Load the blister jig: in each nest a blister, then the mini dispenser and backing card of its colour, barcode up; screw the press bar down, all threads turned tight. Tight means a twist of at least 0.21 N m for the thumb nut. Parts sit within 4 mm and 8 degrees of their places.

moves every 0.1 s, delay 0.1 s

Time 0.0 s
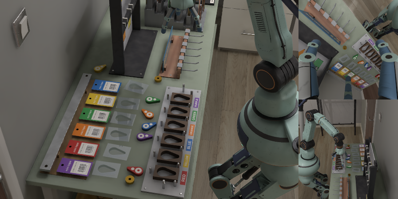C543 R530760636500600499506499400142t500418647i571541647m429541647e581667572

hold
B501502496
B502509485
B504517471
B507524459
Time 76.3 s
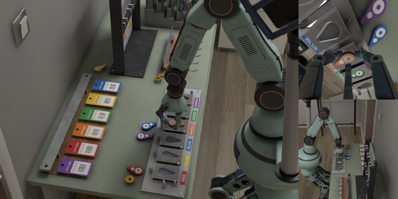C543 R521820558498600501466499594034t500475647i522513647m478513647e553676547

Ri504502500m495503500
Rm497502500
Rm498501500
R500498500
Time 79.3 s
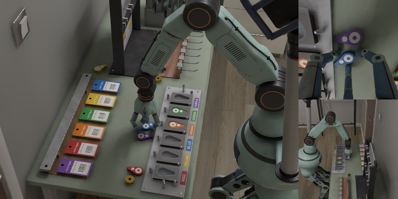C543 R496826559500600500419500559040t500472647i524514647m476514647e538688549

Rt500505500i496497500m504497500
Rt500504501m503498501
Rt500504500i497498500m503498500
Rt500502499i497499499
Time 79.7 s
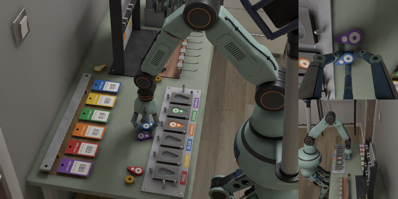C543 R496826559500600500419500559033t500476647i521512647m479512647e538688549

hold
R500500500
R500495500
R501488499
R504479496500504500500
R509472492500509500500
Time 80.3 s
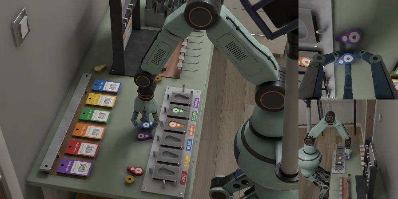C543 R496823559500600500420500560033t500475647i520512647m478512647e542684548

R520475482500517500500
R530482473500526499500
R534492469500529499500
R535498468500529500500
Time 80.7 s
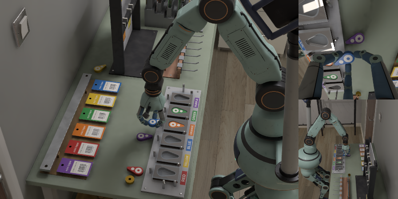C543 R504814552500600500436500577033t500475647i520512647m478512647e550677544

R530502472499523500500
R523505478499516499500
R514507488500508499500
R506507495
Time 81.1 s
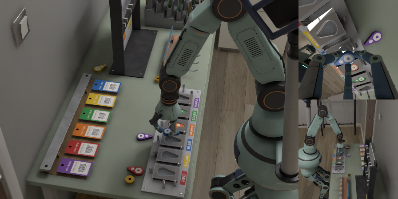C543 R516814540500600500466500594033t500475647i520512647m478512647e556673539

R501504499i499498499m503499498
R500502500499500500500
hold
hold
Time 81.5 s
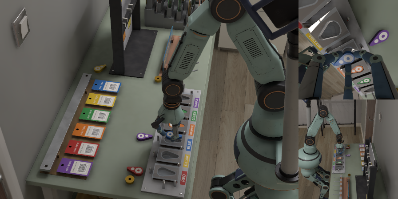C543 R518816539500600500468500595033t500475647i521512647m479513646e554674538

hold
R499503500i497499499m501498500
R498507500501501501500
R498509500
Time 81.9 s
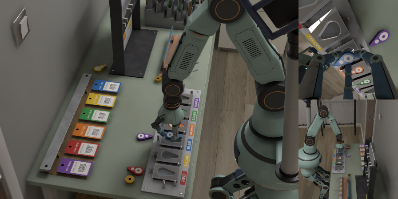C543 R518817539500600500468500595033t500475647i521512646m479513646e554674538

R499508499
hold
R500501500
hold
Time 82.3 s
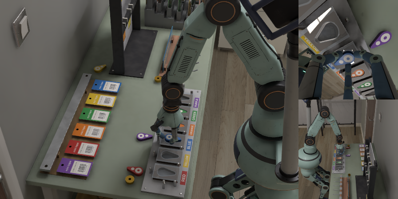C543 R517820539499600500469499595033t500475647i521512646m478512647e551676538

hold
Rt500501500i499499500m501499500
Rt500501500i499500500m501500500
Rt500498500i502501500m498501500
Rt500496500i504502500m496502500
Rt500495500i504502500m496502500
Ri504502500
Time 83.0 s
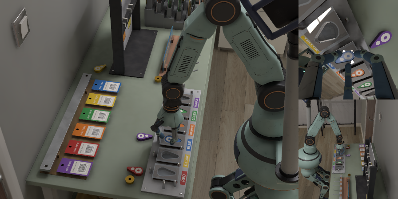C543 R517820539499600500469499595039t500472647i523513647m476514647e551676538

hold
hold
R499497500
R497493501
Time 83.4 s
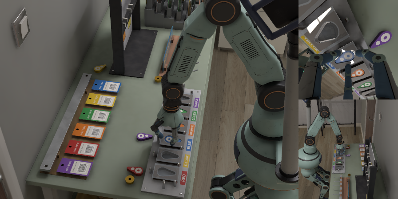C543 R517819539499600500469499595044t500470647i526515647m474515647e551676538

R488492504500498500500
R474494508500495500500
R463498511500491499500
R455500512500488499500
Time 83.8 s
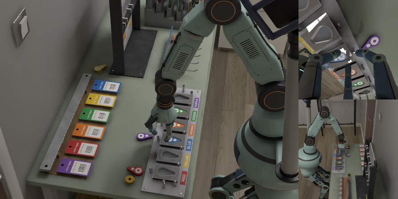C543 R510817541500600500464500593044t500470647i526515647m474515647e551676539

R456503512500488500500
R463507511500490500500
R476510507500494500500
R489510503
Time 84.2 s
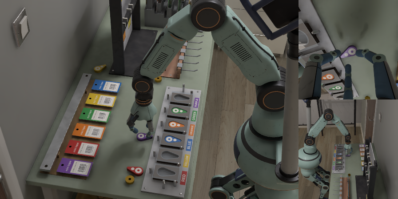C543 R492819546501600500449501586044t500470647i526515647m474515647e540685542

R497507501500499501500
hold
hold
hold
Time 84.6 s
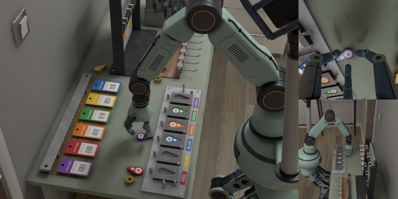C543 R491821547500600500448500586044t500470647i526515647m474515647e539686542

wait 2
R500506500
R500511500
R500512500
R500510500
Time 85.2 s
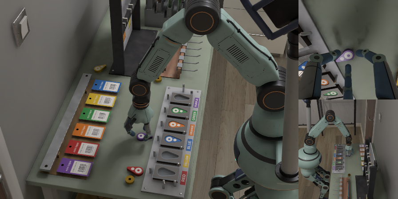C543 R491824547500600500448500586044t500470647i526515647m474515647e537687542

R500506500
hold
hold
Rt500506500i495497500m505497500
Ri491495500
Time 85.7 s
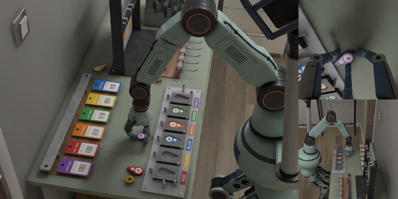C543 R491826547500600500448500586044t500470647i526515647m474515647e536689542

Rt500506500i496498500m505497500
Rt500506500i495497500m505497500
Rt500502499i497498499m503499499
Rt500502498i496497498m504498498
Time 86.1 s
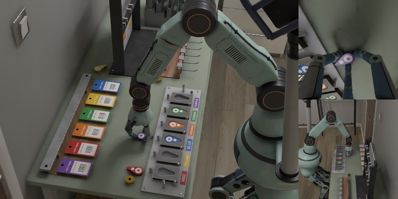C543 R491826547500600500448500586033t500476648i521512647m478512648e536689542

R500500500i496498498
R500495500
R501488501m503498499
R504479504500501500500
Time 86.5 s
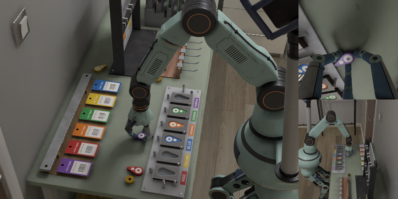C543 R491825547500600500448500586032t500476646i520511647m479512647e536688542

R508473510
R516475522500503500500
R525483532500504500500
R530491539500505499500
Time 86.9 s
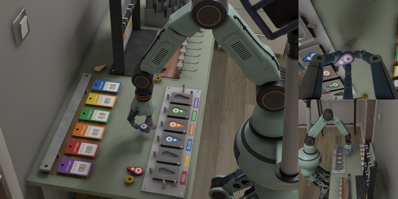C543 R495816551500600500450500587032t500476646i520512647m478512647e544681544

R530497540500505499500
R530500540500506500500
R531500540501506500500
R531500540501505499500
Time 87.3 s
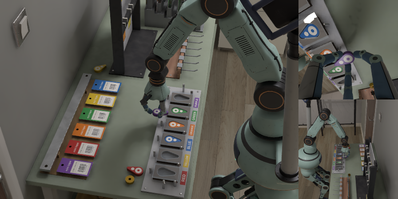C543 R507813568500600499457501590032t500476646i520512647m478512647e552677550

R531500540500505499500
R531501540500505499500
R529501538501505500500
R524503531501504500500
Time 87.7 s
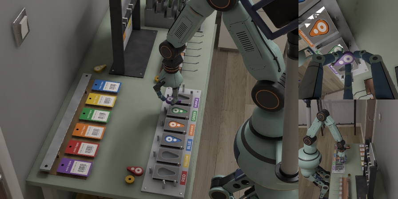C543 R521813586500600499465501594032t500476646i520512647m478512647e557676558

R518505524
R510507514
R504506505
R501504501
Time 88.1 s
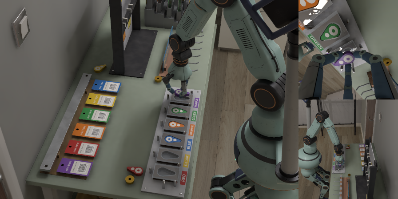C543 R529815596500600499468501595032t500476646i520512647m478512647e559677563

hold
hold
hold
hold
R499504499501500501500
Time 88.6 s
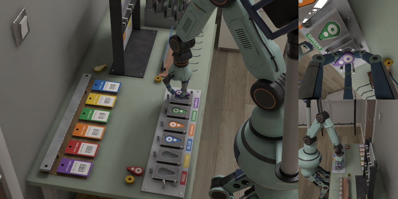C543 R529816597500600499468501595032t500476646i520512647m478512647e558678564

R499507499502500502500
R499508499
R499507500
R499504500
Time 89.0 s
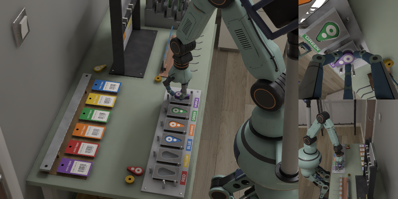C543 R529819596498600501468498595032t500476646i520512647m478512647e556679565

hold
hold
Rt500502500i498498499m503499499
Rt500501500i499499500m501500500
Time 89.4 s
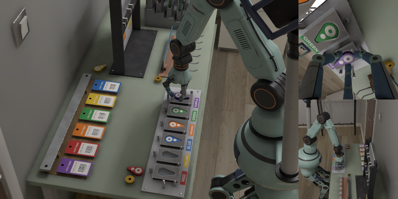C543 R529820596498600501468498595032t500476646i520512647m478512647e556679565

Rt500499500i501501500m499501500
Rt500497500i503502500m497502500
Rt500496500m497502500
Rt500498500i503502500
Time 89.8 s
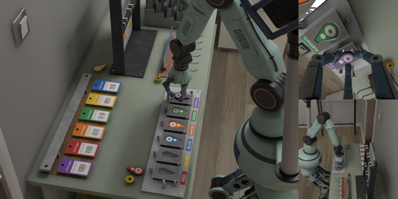C543 R529820596498600501468498595037t500473647i522513647m477513647e556679565

hold
hold
hold
R500496500
R500491500
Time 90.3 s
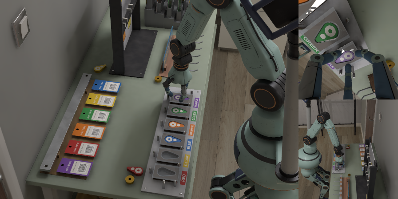C543 R529820596498600501468498595041t500472647i524514647m475514647e556679565

R500484500t500499500
R500478500
R500480500
R501485500
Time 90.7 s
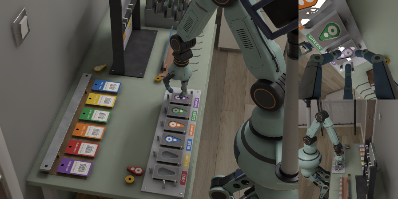C543 R529813596498600501468498595042t500471647i525514647m475514647e560676562

R500492500
hold
hold
hold
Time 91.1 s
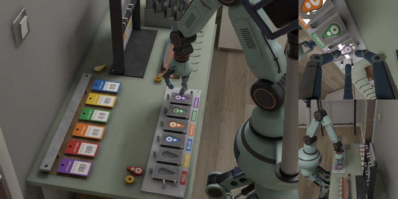C543 R529809596498600501468498595042t500471647i525514647m475514647e563674559

B500499500
B505495500
B512487499
B519479498
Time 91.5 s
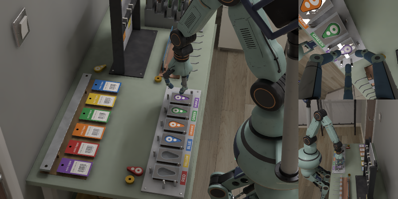C543 R528809597498600502468498595042t500471647i525514647m475514647e562674560

B523475498
B522475498
B518479499
B511488499
